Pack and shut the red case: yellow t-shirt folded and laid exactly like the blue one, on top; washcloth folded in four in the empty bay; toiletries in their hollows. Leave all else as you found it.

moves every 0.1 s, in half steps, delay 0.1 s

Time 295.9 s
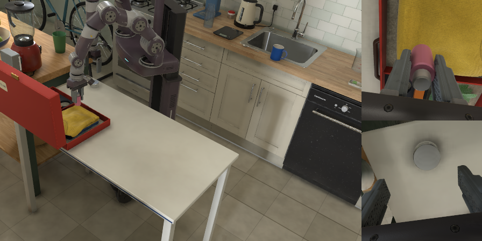C535 R398779760500600500581500441094e406653769 L395779673500600499440499420031e430662691

L433500564
L435502562
L436502561
L438502559
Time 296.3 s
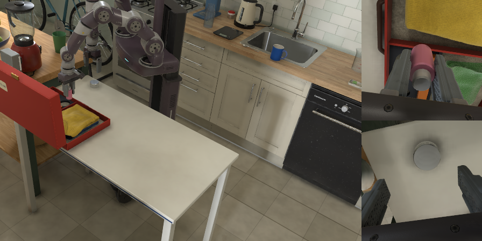C535 R398779760500600500581500441094e406653769 L381779686500600499440499420031e423666699

L441502557
L444502554
L446504554
L449510554
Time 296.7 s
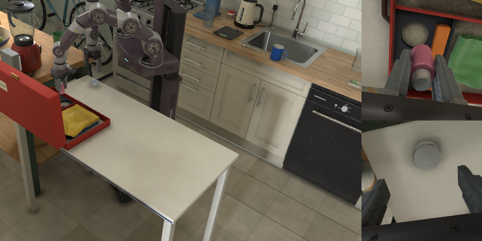C535 R398779760500600500581500441094e406653769 L368780698500600499440499420031e417672707

L452518551501500501500
L454526547
L459532541
L467534532
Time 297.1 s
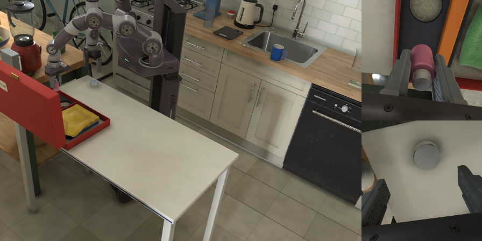C535 R398779760500600500581500441094e406653769 L358784708501600499440500420031e412680713

L475542521
L484544512
L493530507
hold
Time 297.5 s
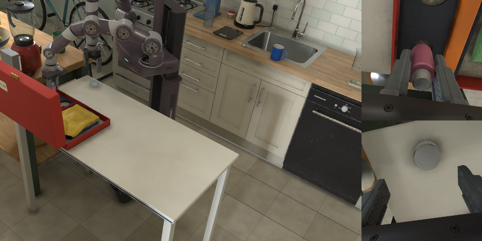C535 R398779760500600500581500441094e406653769 L353793712500600499440500420031e408691716

hold
hold
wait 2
L503498497
hold
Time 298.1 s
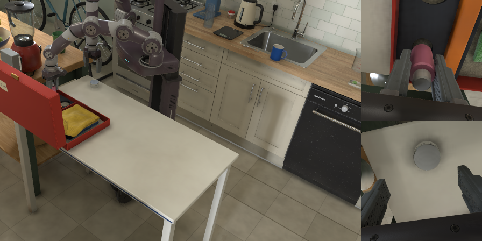C535 R398779760500600500581500441094e406653769 L353794712500600499440499420031e407693716

hold
L503498500
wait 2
L503502500501498501500
L503506500
L503508500
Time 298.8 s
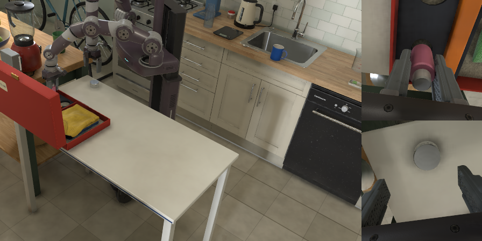C535 R398779760500600500581500441094e406653769 L353794712500600500441500419031e407693716

L501508501
L500508500
L500508500
L503510500
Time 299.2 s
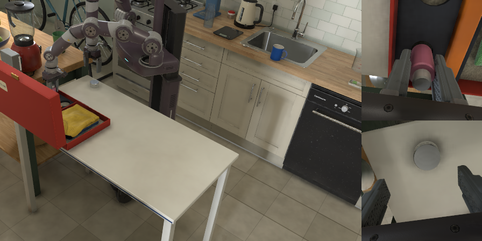C535 R398779760500600500581500441094e406653769 L353796712500600500441500419031e407694716

L503510500
L501510501
L501508501
L503510500
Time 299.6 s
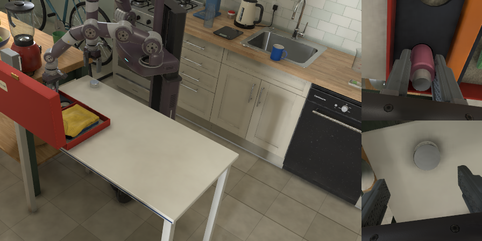C535 R398779760500600500581500441094e406653769 L353799712499600500441500419031e407697716

L503510500
L501508499
L500506500
L503498500
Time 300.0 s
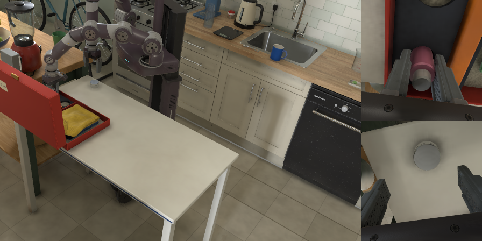C535 R398779760500600500581500441094e406653769 L353801712500600500441500419031e407699716

hold
hold
hold
hold
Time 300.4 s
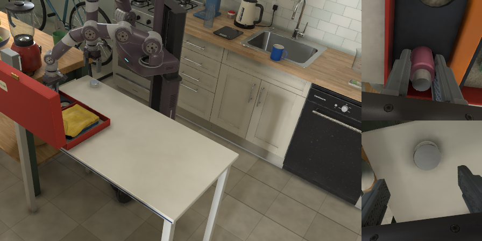C535 R398779760500600500581500441094e406653769 L353801712499600500441500419031e407698716

hold
L501498501500500500510
L501498501500500500509
hold
L501498499
hold
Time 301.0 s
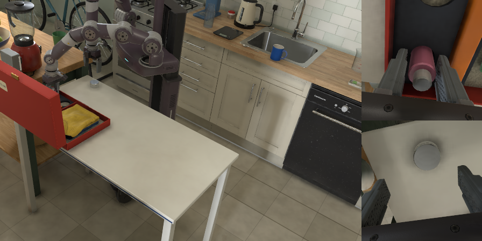C535 R398779760500600500581500441094e406653769 L353801712500600500441500419040e407699716

hold
hold
hold
L503484500
L504468502
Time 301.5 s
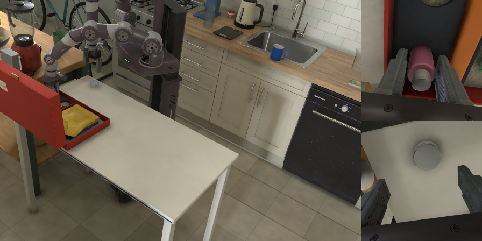C535 R398779760500600500581500441094e406653769 L353801712500600500441500419040e407699716

L503458500
L504456502501500499503
L503458500
L503464500
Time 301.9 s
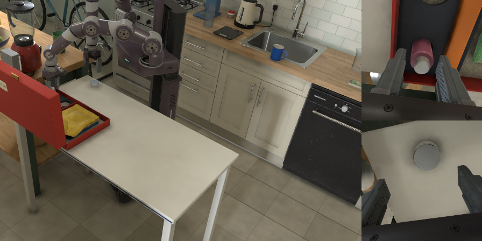C535 R398779760500600500581500441094e406653769 L353792712500600500441500419043e408692716

L503478500
L503490500
hold
hold
R503502500 L510476493500496500500
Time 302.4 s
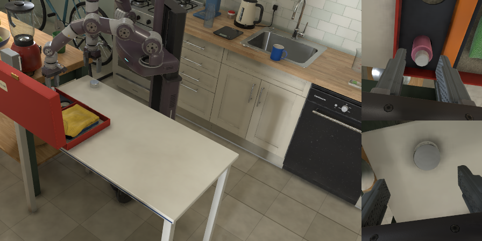C535 R398779760500600500581500441094e406653769 L353789712500600501441500419043e408689715

R504506499500500500496 L520454486500490503504
R504508499 L526440484498486504500
R506508500 L527438482500486503503
R506510500 L530438479500484503500
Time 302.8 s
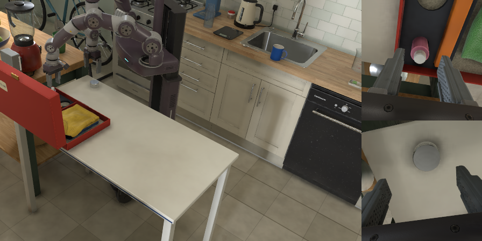C535 R398780760500600500581500441090e405654768 L356781710498600500446499416047e412680714

R504512499500500500496 L532438475498480504503
R504512499 L533440474498478507500
R504514499 L536440471500478508500
R504516499 L539440466500474508500
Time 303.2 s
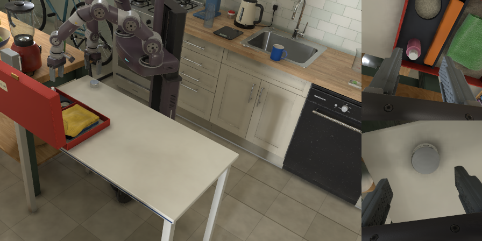C535 R398783760501600500581500441086e405656766 L362768705494600499458497409053e419666712

R506516500499500501496e507520502 L541442461500470511504e526466492
R504518499e510520504 L541444456500468514500e553442483
R504518499e508522503 L541442453500468517503e557442484
R504518499e504522499 L541442450500466517500e558448486
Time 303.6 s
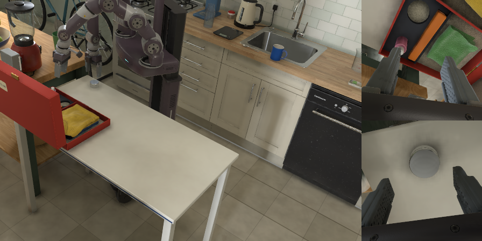C535 R399787760500600500581500441082e406660766 L370757697486599497478494403057e430654709

R506520500500500500496e503522497 L541446450500466517500e560458490
R506522500 L539446449500466517500
R503522500e501524499 L537446449500466517504e533478497
R503522500 L535446450498468516500
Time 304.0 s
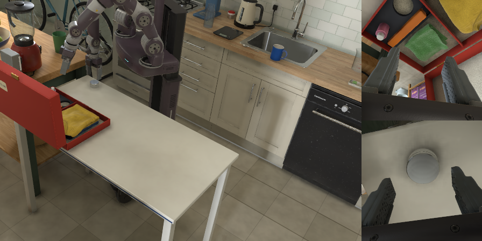C535 R400791759500600500581500441078e406665766 L378745686474596492504493400060e443643707

R503520500500500500497 L535446450498470516500
R503520500e503522500 L532448450497470517500e532486502
R503520500 L529448450497472517504
R501522501 L527450453497474517500
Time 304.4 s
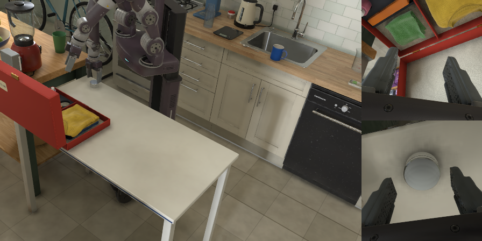C535 R400796759500600500581500441075e406670766 L385734675465592484527494404064e455637707

R501522501 L525452454497476517500
R501520501 L522456454497476517500
R501518501499500501497 L521456455497478517503
R501518501 L521460458495480515500
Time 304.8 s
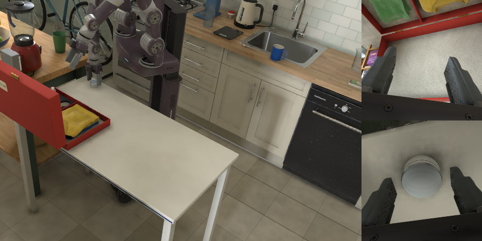C535 R400801759500600500581500441075e406675765 L389724665457587476545497411068e464633708

R503516503500500500500 L518464464495482513500
R501508501 L513478479497490508500
R501502501e512504510 Le507504504
Re508502509
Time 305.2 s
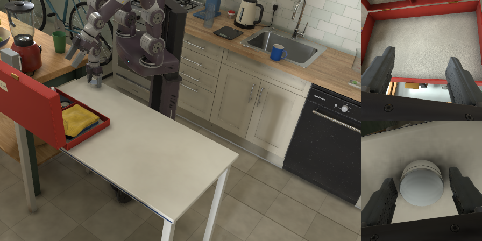C535 R400805759500600500581500441072e405678765 L393717658452582468555500417071e469632709

hold
hold
hold
hold
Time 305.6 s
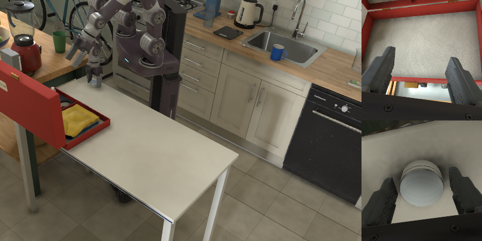C535 R400805759500600500581500441072e406678766 L393718658452582468555500417071e469633709

L501498501
hold
L500498503
hold
L501498504
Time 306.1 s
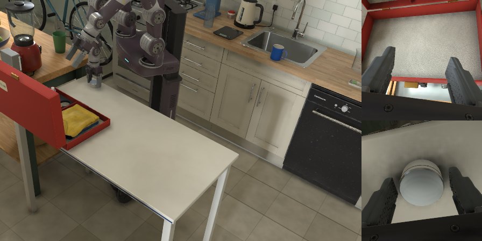C535 R400805759500600500581500441072e406678766 L393718658452582468555500417071e469633709

Re506500506
hold
R501498501500500500492e496500493 Le501500499
hold
